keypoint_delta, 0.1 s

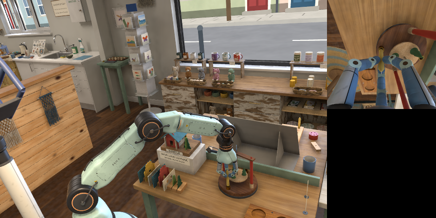R 185 866 1036, 1 100 1, 91 -1 42, 7, tips 0 -12 145, 10 5 145, -10 5 145. Base. Camera 987, -6 42 91, 99 14 0

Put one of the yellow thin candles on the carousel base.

R500505500505500503493500498t500515491i480491487m517488487 B500500500
